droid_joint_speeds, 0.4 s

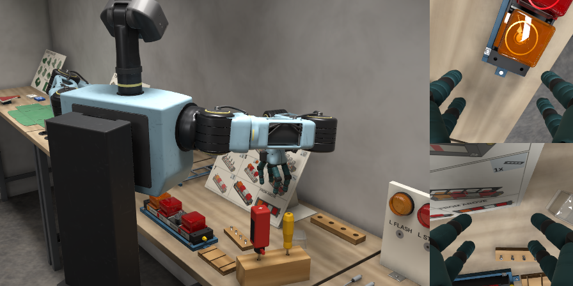R joints 81 48 -93 96 -97 81 -7, 493 -213 1005, 0 0 -100, -56 -83 0, 66, tips 19 -41 131, 19 41 131, -19 41 131, -19 -41 131. L joints 97 55 -119 119 -98 67 -118, 397 208 975, 0 0 -100, -100 4 0, 89, tips 18 52 131, 19 -53 131, -19 -53 131, -19 53 131. Torso joints 821. Base. Camera -893 -786 1666, 82 47 -33, 49 -87 -1

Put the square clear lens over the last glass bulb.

[0.00, -0.01, 0.00, 0.00, 0.00, 0.01, 0.01, 0.41, 0.000, 0.000, 0.000, 0.000, 0.000, 0.000, 0.000, 0.000, 0.000, 0.000, 0.000, 0.000, 0.00, 0.01, 0.00, 0.00, 0.00, 0.00, -0.01, 0.20, 0.000, 0.000, 0.000, 0.000, 0.000, 0.000, 0.000, 0.000, 0.000, 0.000, 0.000, 0.000, 0.000, 0.000, 0.024, -0.085]
